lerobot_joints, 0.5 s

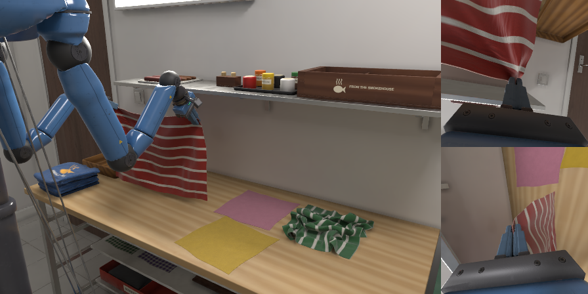R joints 7 15 126 5 -101 -96, 578 -260 393, 63 0 -77, -77 -2 -63, 6. L joints -2 -1 132 -2 -66 2, 577 209 410, 91 0 -42, -1 100 0, 2. Torso joints 842. Base. Camera -545 -1105 724, 80 52 -30, 54 -84 -2
{"right_j1.pos": 7.1, "right_j2.pos": 14.8, "right_j3.pos": 125.7, "right_j4.pos": 4.5, "right_j5.pos": -101.2, "right_j6.pos": -95.6, "right_grip.pos": 6, "left_j1.pos": -1.5, "left_j2.pos": -1.0, "left_j3.pos": 132.2, "left_j4.pos": -1.8, "left_j5.pos": -66.1, "left_j6.pos": 1.7, "left_grip.pos": 3, "t1.pos": 841.9, "forward.pos": 0.0, "left.pos": 0.0, "turn_left.pos": 0.0}

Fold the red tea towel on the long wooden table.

{"right_j1.pos": 8.6, "right_j2.pos": 6.8, "right_j3.pos": 128.3, "right_j4.pos": 5.0, "right_j5.pos": -99.9, "right_j6.pos": -97.1, "right_grip.pos": 0, "left_j1.pos": -1.9, "left_j2.pos": -10.4, "left_j3.pos": 134.1, "left_j4.pos": -2.2, "left_j5.pos": -61.7, "left_j6.pos": 2.3, "left_grip.pos": 1, "t1.pos": 842.0, "forward.pos": -0.1, "left.pos": 0.1, "turn_left.pos": 0.0}
